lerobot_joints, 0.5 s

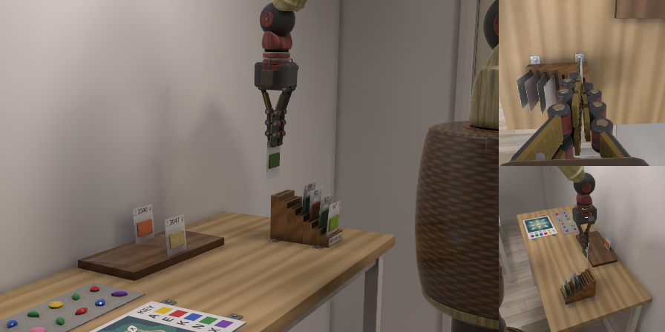R joints 2 18 32 92 0 36 -100, 593 -22 1052, 1 0 -100, 99 12 1, 0. Torso joints 382. Camera -361 1386 1268, 58 -80 -16, -81 -59 1
{"j1.pos": 2.4, "j2.pos": 18.4, "j3.pos": 32.3, "j4.pos": 92.0, "j5.pos": 0.3, "j6.pos": 36.3, "j7.pos": -99.8, "grip.pos": 0, "t1.pos": 382.4}

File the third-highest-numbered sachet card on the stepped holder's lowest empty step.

{"j1.pos": 9.3, "j2.pos": 20.1, "j3.pos": 35.5, "j4.pos": 93.5, "j5.pos": -0.8, "j6.pos": 30.3, "j7.pos": -105.9, "grip.pos": 0, "t1.pos": 382.4}
